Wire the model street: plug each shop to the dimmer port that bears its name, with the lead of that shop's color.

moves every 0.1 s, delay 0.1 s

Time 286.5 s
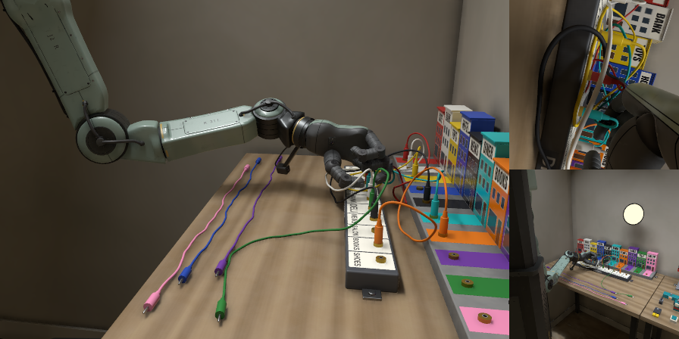C516 R555568456528539412596488525008t522537629i523576631m508552589r487548580e425551485

R500503497499500500500
R500500500i500501500
hold
Rt500499500
hold
R500499500t500503500i500496500
R500498500t500505500i501495500
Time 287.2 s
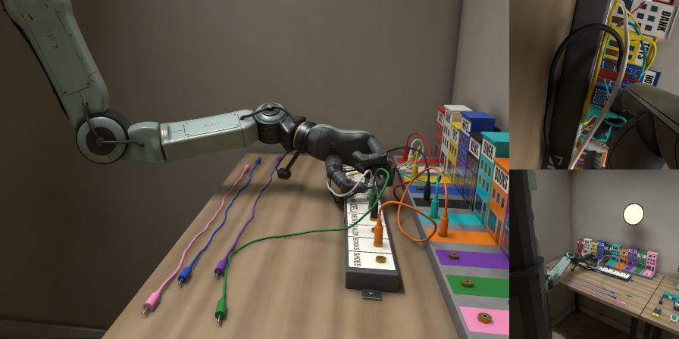C516 R556570455528539412596488525009t522536629i524577631m508552590r487548580e425551485

Rt500504500i501495500
Ri501495500
Ri500495500
Rt500502500i500495500
R500501500t500497500i500495500
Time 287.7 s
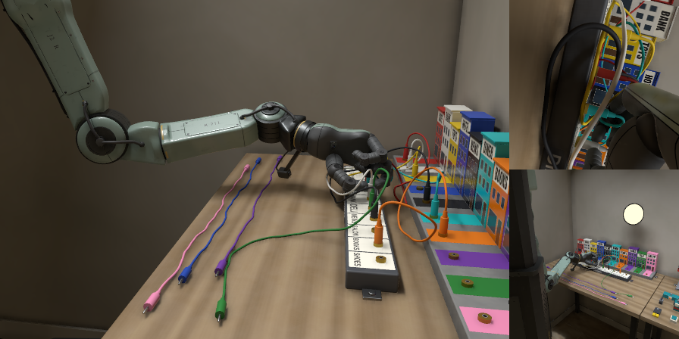C516 R556569455528539412596488525001t522541629i525569631m508552589r487548580e425551485

Rt501503499i501496498
Rt501511495i502490494m500500497r500500497
R500501500t502518492i503485490m500500496r500500496
R500502500t502518491i503484490
R500502500m500500496r500500496
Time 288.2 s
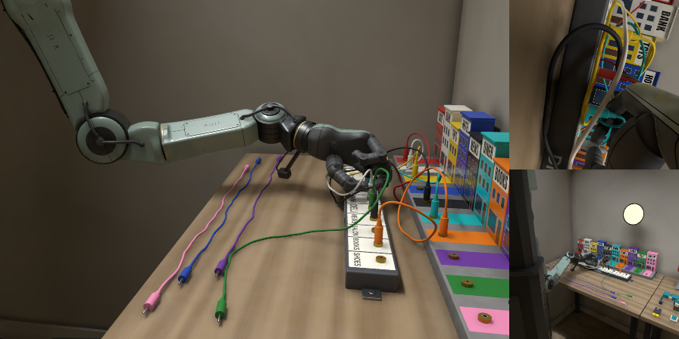C516 R556570455528539412596488525000t522542628i525566630m508552587r487548577e425551485

R500503500i502483490m500500496
Rm500500496r500500497
Rm500500496r500501497
hold
Rt503518490m500500496r500501497
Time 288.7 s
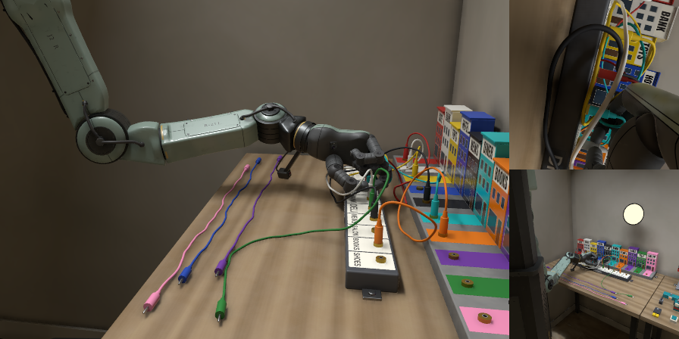C516 R556570455528539412596488525000t521543629i525566631m508552581r487549572e425551485

R500503500t504523487i504479486r500501497
R500505500t504524486i505478485m500501497
R500507500i505477484r500501498
R500510500t505524485m500501499r499502499
R500511499
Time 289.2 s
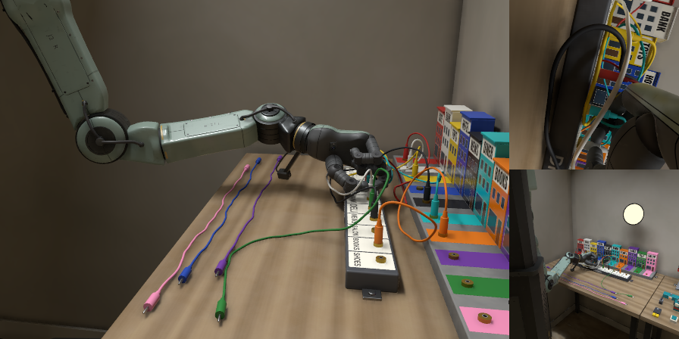C516 R556570455528538412596488526000t521543629i525566631m508553576r487550568e425551485

R500511499
R500511500
R500511500
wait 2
R500511499
R500512499
hold
R500512500
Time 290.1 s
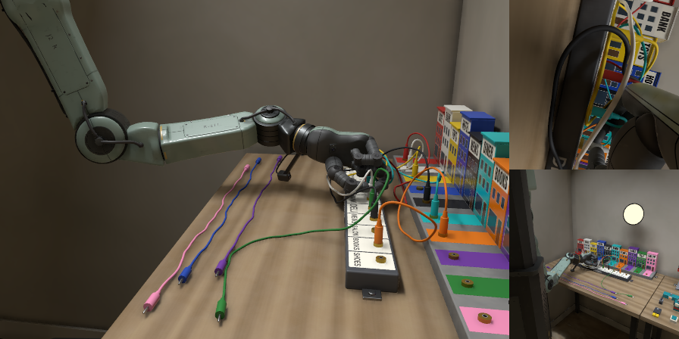C516 R556571455529538412596487526000t519544628i525566631m508554576r486552568e425551485

hold
hold
R500508500
R500505500
R500504500
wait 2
R500502500t507521488i505479486m500500501r500499501
R500499501t505511494i502491493m500499506r501498505
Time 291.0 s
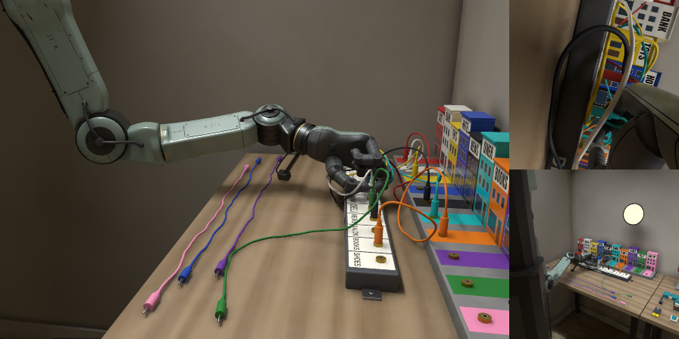C516 R556571455528539412596488526000t519544628i525566631m508554576r486552568e425551485

R498494505t504498499i500505498m500499510r500500508
R496487510501500500500t503493501i499510500m500499511r501498510
R492475511505501500500t502492501i499510500
R487468506510503501500t500494501i499509501r500498504
R482472489514504503500i499505500m500500502
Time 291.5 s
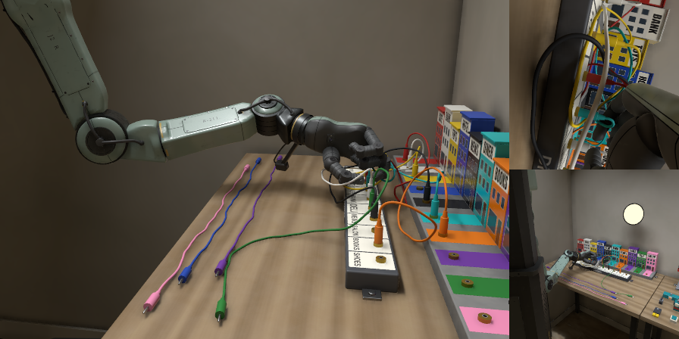C516 R554565458528542413596487524006t523538629i524575631m508552588r487549578e424551486

R480481475516504503500i499500500
R487490480510503502500i500498500
hold
R500500500500501500500t500501500i500498500
hold
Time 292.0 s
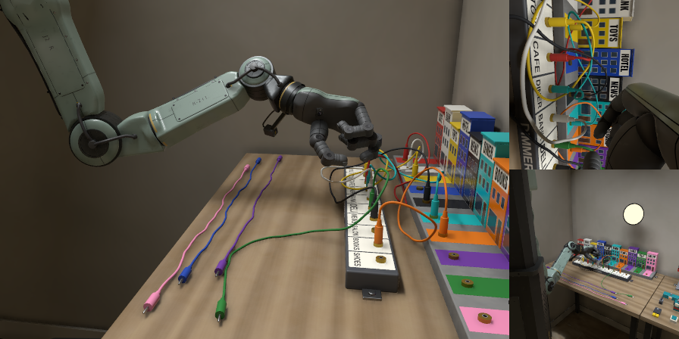C516 R546556452522559422598487517010t522536629i523578631m508552590r486548579e423552483

hold
Rt500497505i499505507
Rt500484516i497520517
R500500500t500470520i496537518
Rt500460513i498536509
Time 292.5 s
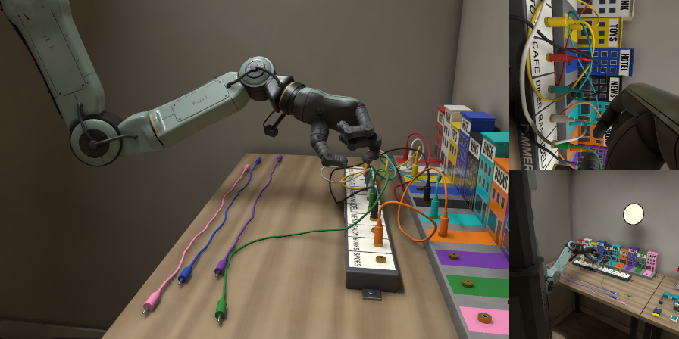C516 R546557452522559422598486517017t523532636i522584640m508552590r486548579e423552483

Rt499468504i500526500
Rt497482499
Rt497492498i500505499
hold
R499500498t500502500i500499500
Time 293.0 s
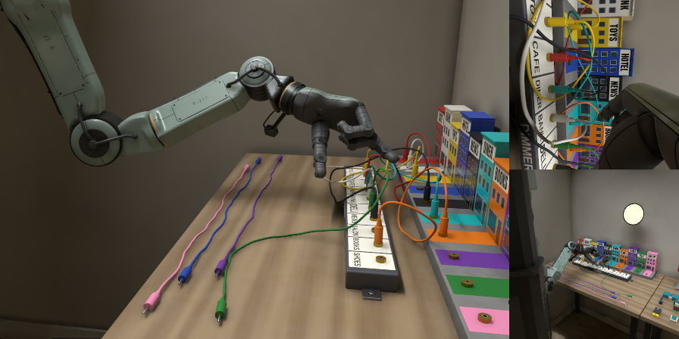C516 R546556452522559422598486517081t520488648i520625648m508552590r486548579e423552483

R494501491t500506501i500495501
R488501483500501500500t500509501i500493501
R485502480t500510500i500491501
R485502480500501500500t500510500i500490500
R484501478499502501500t500510500i500490500
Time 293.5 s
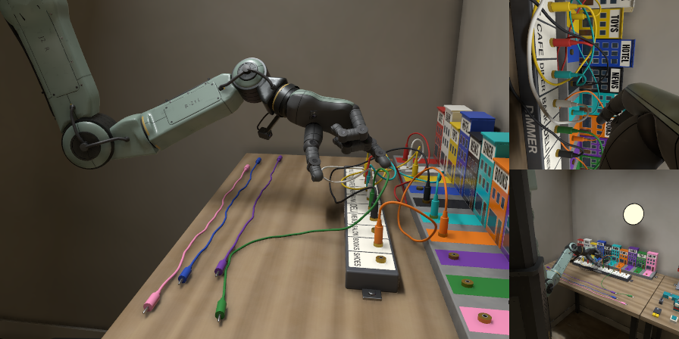C516 R542557446521559422598486516068t520497649i520617650m508552590r486548579e419553481

R483501477499502501500t500511500i500490500
R483502476499502501500t500511500i500489500
R482502475499502501500t500511500i500489500
R482501476499503500500t500510500i500489500
R482501476499503500500t500510500i500489500
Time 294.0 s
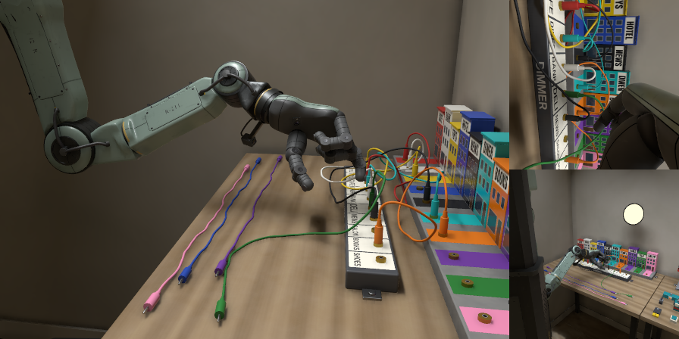C516 R532558433518558421598488513043t520514649i520600650m508552590r486548579e412554479

R483501476499503501500t500509500i500489500
R483501476499503501500t500509500i500489500
R483501476498502501500t500509500i501489500
R482502475498502501500t500509500i501490500
R482502475499503501500t500508500i500496500
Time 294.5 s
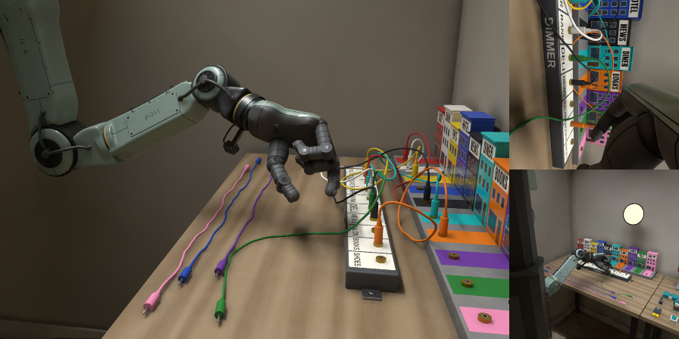C516 R522558419513557419599489509020t519528649i520583650m508552590r486548579e405555478

R483501476499503501500t500503500i500497500
R483502476499503501500t500499500i500499500
R482502475499503501500t500507498i501490498m500500498r500500499
R482502476499503500500t500501500i500499500m500501500r500500501
R483502476498502500500t500505499i500497499r501500500
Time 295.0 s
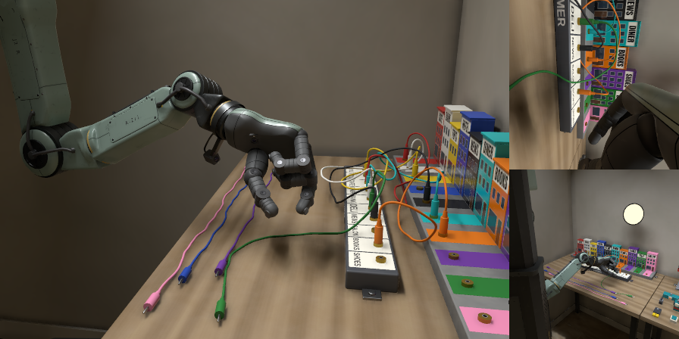C516 R511560406508556417600491504010t519535648i521575650m508552589r486548579e401556478

R483503476498502501500t501512497i502490497m500500498r500500497
R482503476499503501500t500499501i500502501m500500501r501500500
R482504476499503501500t500496501m500500501r500500501
R483506476499502501500
R483507477499502501500
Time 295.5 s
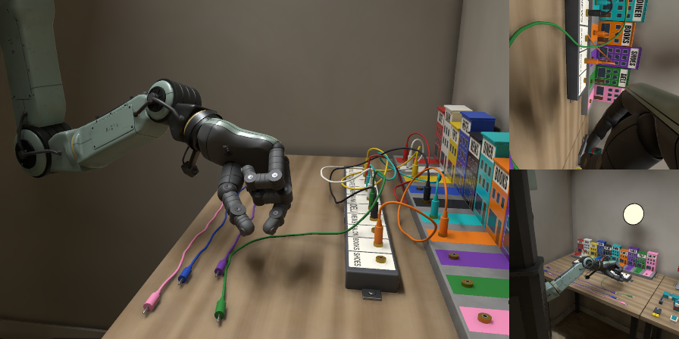C516 R501561392504554416600492499004t520539648i521573650m508553590r487548579e398556479

R484507478
R487511482499502500500
R490516486
R491517488
R492516489
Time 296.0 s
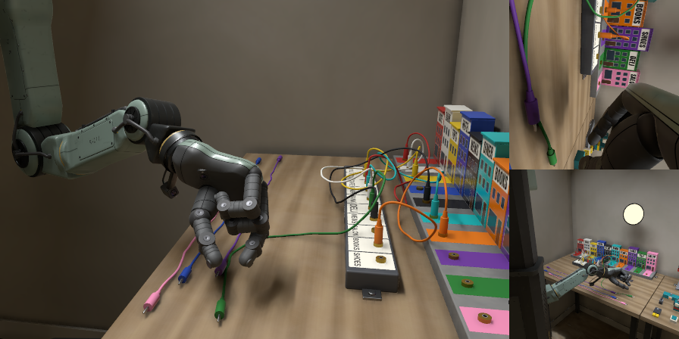C516 R493567381501553415600493497008t520537648i521575650m508553590r487548580e396556479

R495509494
R498503498
R500500500
hold
hold
hold
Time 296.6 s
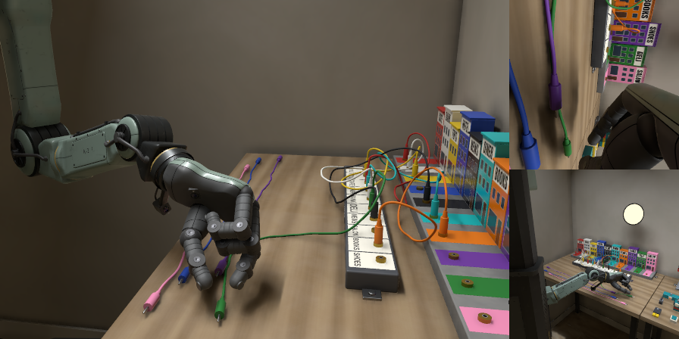C516 R491571378501553415600493496008t520537648i521575650m508553590r487548580e395556480

R500510500
R500520500
R500521501500500501500
R500517501
R500510500
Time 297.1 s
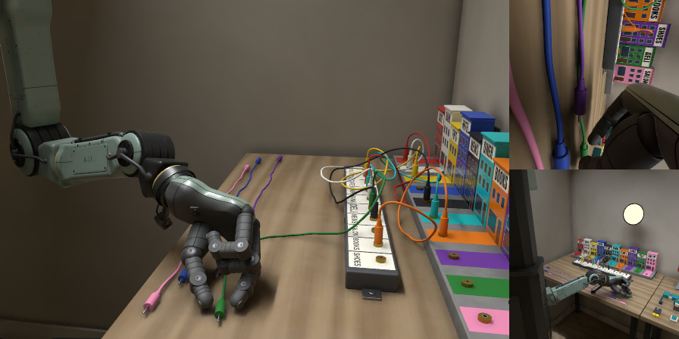C516 R491579378500553415600494496008t520537648i521575650m508553590r487548580e395556480

hold
hold
Rt502503501i500496500
Rt502504501i500495500
Rt502505500i501494500
Rt502507500i501492500
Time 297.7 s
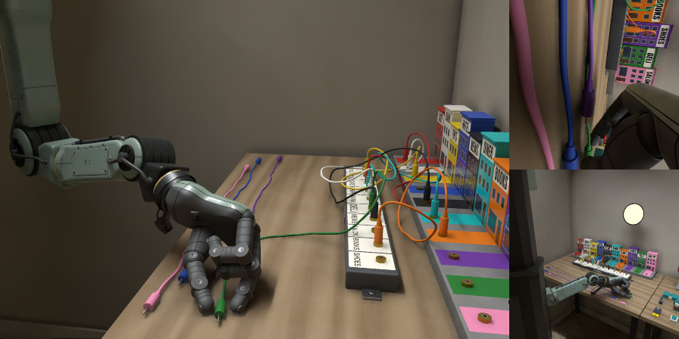C516 R491580378500553415600493496007t517538649i521574651m508553590r487548580e394556480

Rt502507499i501492499
Ri502490499
Rt501501500i501492499
Rt502506498i502488496m500500498r500500499
Rt503512496i503484494m500499496r500500496
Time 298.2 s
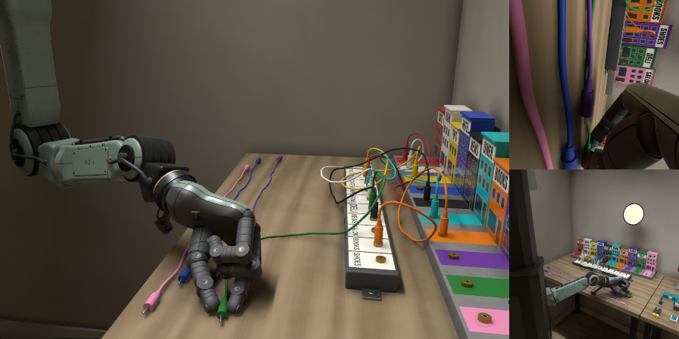C516 R491580378501552415600493497000t518543649i521570652m508553590r487548580e394556480

Rt503517494i504481492
R499499500t502516495i503481493m500500496r500500496
R499492501m500500496r500500497
R503478500504502499500m500500496r500500497
R508464498510504497500t502510497i502486496m500500496r500500497
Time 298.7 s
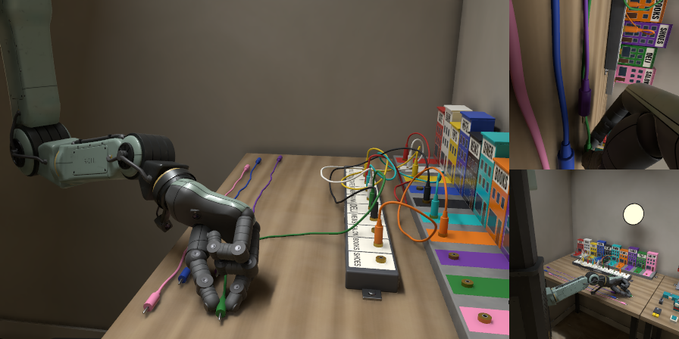C516 R491578378500553415600493496000t518544648i521568651m508552584r487549575e394556480

R515458497516505495500t502512496i502485495m500500496r500501497
R524459497520506494500t503514495i503484494m500500496r500501497
R531464497523507493500t503516495i503482494m500500497r500501497
R535470496523508493500i503483494m500501497
R537476496523508493500r499501498
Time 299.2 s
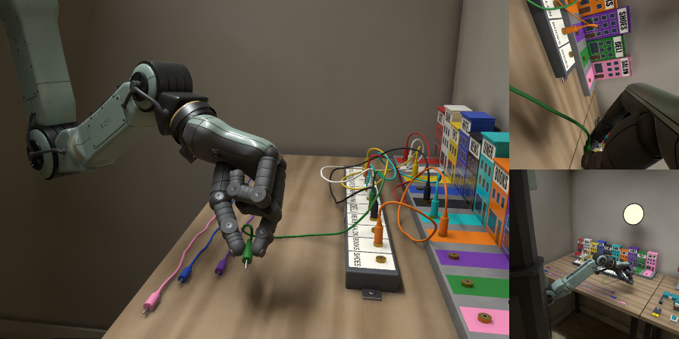C516 R501559378500576435598486483000t518543648i522567651m508552578r487550570e411553466

R538481496523507493500t503515495i503485494m500501498
R538484496522507493500t503516495i503483494r500502499
R537487496522507492500
R537489496522507492500
R538490495522507492500
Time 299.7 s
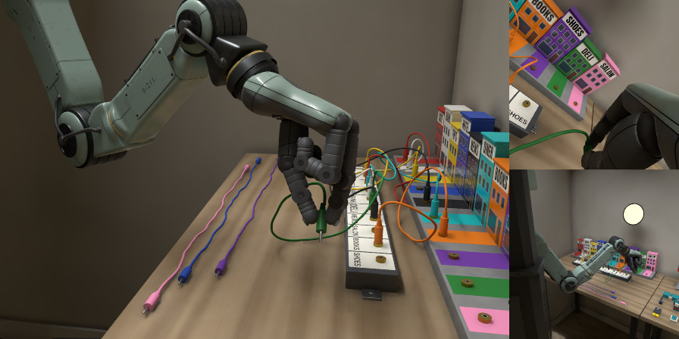C516 R522549377505596473592485463000t518544648i522568651m508554575r486552568e433542447

R538493495522507492500
R539495495522507492500
R539499495522507492500
R539504496521507493500
R535510495519507493500
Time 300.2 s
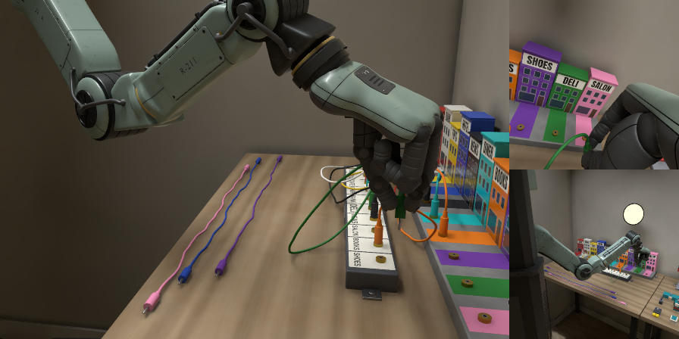C516 R545546376518597515584493446000t518544648i522568651m508554575r487552568e447526433

R528517495515506493500
R522523494513505494500
R519525495511505495500
R513529496507504497500
R507533498502502498500
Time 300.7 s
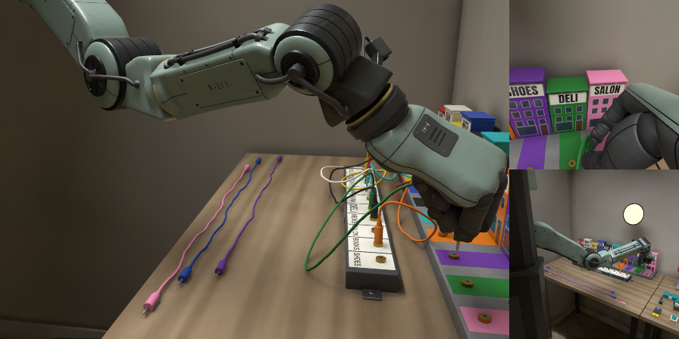C516 R561554375530586541577503437000t518544648i522568651m508554575r487552568e454514425

R502522498
R499508499
Rt503514496i502485495
Rt503509498i501490497
Rt503508498i501491497
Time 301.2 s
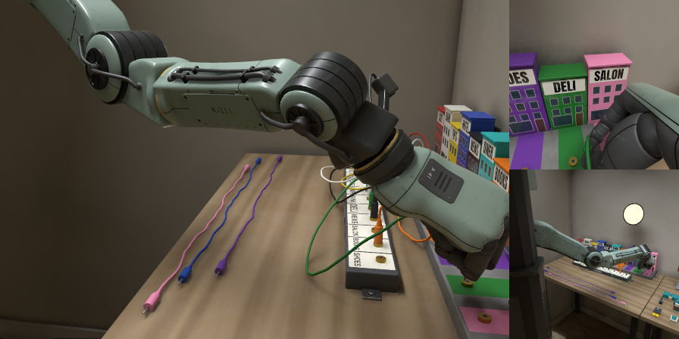C516 R562563374532585542576503436000t518544648i522568651m508554575r487552568e455513424

R501501501m500500501
R506501508i501491497
R510502515499500500500
R509504513
R505505507
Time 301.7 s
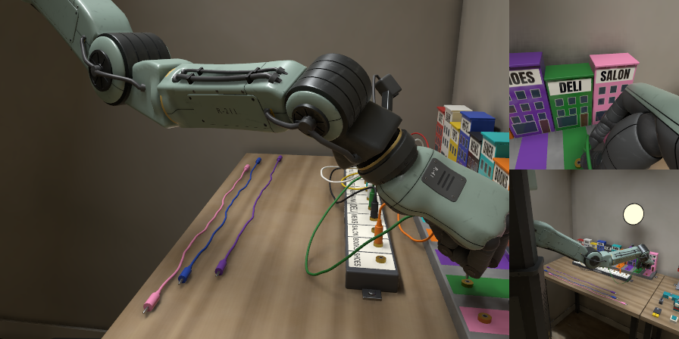C516 R565564377532585542576503435000t519543649i522568651m508554576r487552568e456513426

R501505502
R500505500
R500505500
R500504500t501508498i502490497r500499501
hold
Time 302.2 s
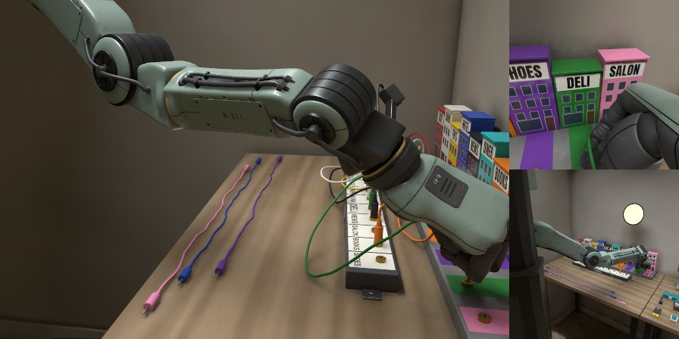C516 R566567379532585541576503435000t520543649i522568651m508554576r487552568e457513427

hold
hold
R499503501498500499500t500510497i501488496m500500501
R499506501497500498500t501514496i502485495
R499508502498500498500t501516495i503483494m500501500r500501499
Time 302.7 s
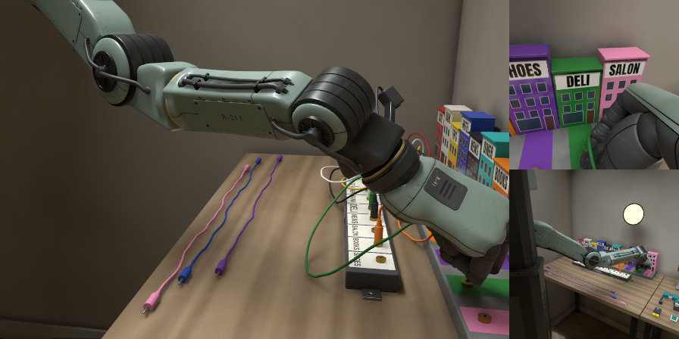C516 R566567379533586540576501435000t520543649i522567651m508554576r487551568e456514428

R500508501t502519494i504480493m500500499
Rt502521492i504478491
Rt502524491i503475489
Rt503527490i502473488
Rt504529488i501471486
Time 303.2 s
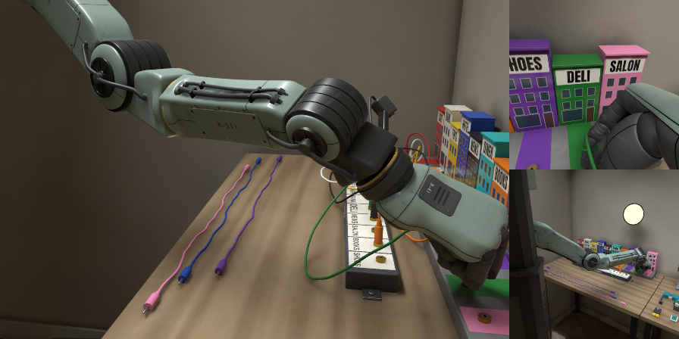C516 R566569379534586539576499435000t519544649i526566651m508554576r487552568e455516428

hold
hold
R500503500t505523491i503476489m500500501r500499501
R500502500t504510496i501491495m500499506r500498506
R500501499t503497500i499505499m500499510r500496509
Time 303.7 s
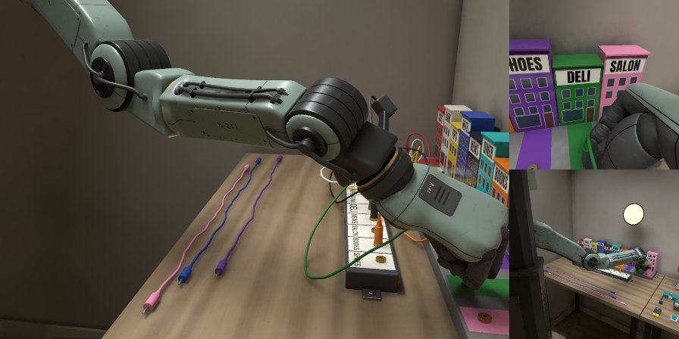C516 R566569379534586539576499435000t517544648i523566651m508554576r487552568e455516428

Rt503494501i498509500m500501509r500497509
R502499502500500499500t502493501i498509501m500500507r500499507
R503496504499500498500i498506501m500500505
R502496504498500498500t500498500i499501500m500500502
Rt500501500m500500501
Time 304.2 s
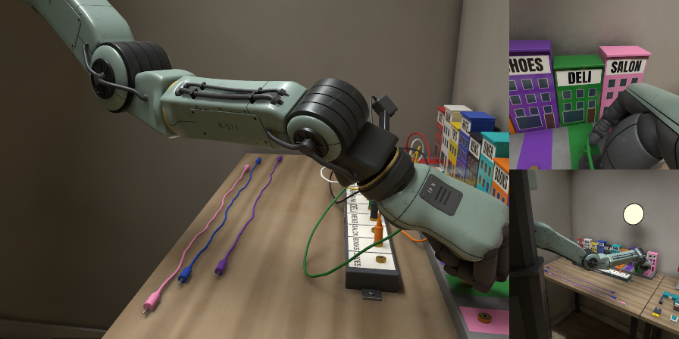C516 R567569379535585538576498435007t520537649i521575651m508553589r487548579e455516429

Rt499501500
hold
hold
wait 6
R500499501
hold
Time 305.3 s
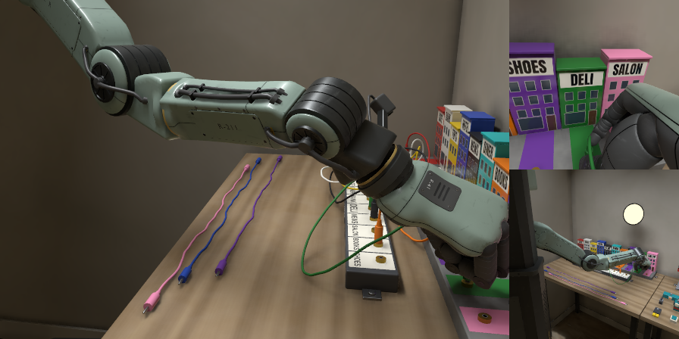C516 R567568379536585537576496435007t519538649i521575650m508553589r487548580e455517430

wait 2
R500499500t500504500i500496500
R499498499t500506500i500494500
Ri501494500
R500500500t500500499i501494500
Rt500503499i500497499
